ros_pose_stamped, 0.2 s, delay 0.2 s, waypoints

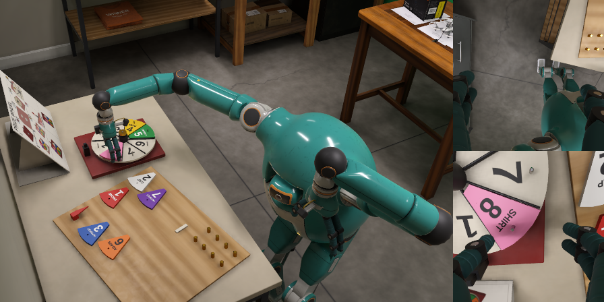R 455 -622 91, 0 2 -100, 17 98 2, 85, tips 0 -52 145, 12 50 147, -12 50 147. L 330 291 411, 0 0 -100, 0 -100 0, 126, tips 0 75 145, 12 -74 147, -12 -74 147. Base. Camera 1051 797 1426, -48 -58 -67, -79 62 3
right_pose: {position: {x: 0.4553, y: -0.6217, z: 0.0906}, orientation: {x: -0.087, y: -0.996, z: -0.012, w: 0.002}}
right_gripper: {position: 0.0849}
right_thumb: {thumb_x: 0.0000, thumb_y: -0.0519, thumb_z: 0.1454}
right_index: {index_x: 0.0115, index_y: 0.0500, index_z: 0.1467}
right_middle: {middle_x: -0.0115, middle_y: 0.0504, middle_z: 0.1468}
left_pose: {position: {x: 0.3301, y: 0.2908, z: 0.4108}, orientation: {x: 1.000, y: 0.000, z: -0.001, w: 0.001}}
left_gripper: {position: 0.1261}
left_thumb: {thumb_x: 0.0000, thumb_y: 0.0751, thumb_z: 0.1454}
left_index: {index_x: 0.0115, index_y: -0.0740, index_z: 0.1466}
left_middle: {middle_x: -0.0115, middle_y: -0.0740, middle_z: 0.1466}
base: {forward: 0.0000, left: 0.0000, turn_left: 0.000}

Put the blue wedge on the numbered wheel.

right_pose: {position: {x: 0.4865, y: -0.5904, z: 0.0910}, orientation: {x: -0.445, y: -0.896, z: -0.011, w: -0.002}}
right_gripper: {position: 0.0865}
right_thumb: {thumb_x: 0.0000, thumb_y: -0.0524, thumb_z: 0.1454}
right_index: {index_x: 0.0115, index_y: 0.0503, index_z: 0.1467}
right_middle: {middle_x: -0.0115, middle_y: 0.0507, middle_z: 0.1468}
left_pose: {position: {x: 0.3305, y: 0.2910, z: 0.4110}, orientation: {x: 1.000, y: 0.001, z: 0.000, w: 0.001}}
base: {forward: -0.0003, left: -0.0001, turn_left: -0.001}
